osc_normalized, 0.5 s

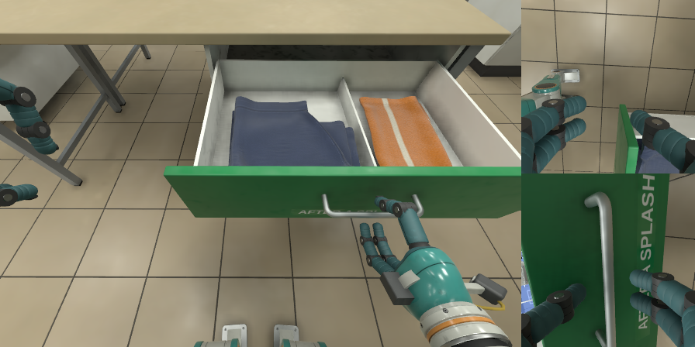R 297 -192 98, 89 0 -46, -46 -1 -89, 40, tips 0 -29 145, 12 28 147, -12 28 146. L 301 248 244, 1 -1 -100, 100 0 1, 40, tips 0 29 145, 12 -28 147, -12 -28 147. Base. Head 0 57. Camera 178 0 420, 54 0 -84, 0 -100 0

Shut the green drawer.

[0.052, 0.000, -0.025, 0.000, 0.000, 0.000, 0.37, 0.000, 0.000, 0.000, 0.000, 0.000, 0.000, 0.000, 0.000, 0.000, 0.000, 0.000, 0.000, 0.000, 0.000, 0.000, 0.36, 0.000, 0.000, 0.000, 0.000, 0.000, 0.000, 0.000, 0.000, 0.000, 0.000, 0.000, 0.000, 0.000, 0.000]
